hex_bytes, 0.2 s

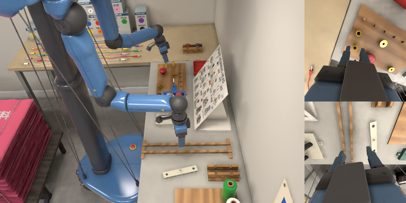R 32 1031 811, 0 100 1, 14 1 -99, 68. L -14 1099 1539, 17 99 4, 21 0 -98, 32. Base. Camera 1175, -6 69 72, 100 9 0

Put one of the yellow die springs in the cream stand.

7A19A598B7FB8087D647B800800800800800800AA1800800800
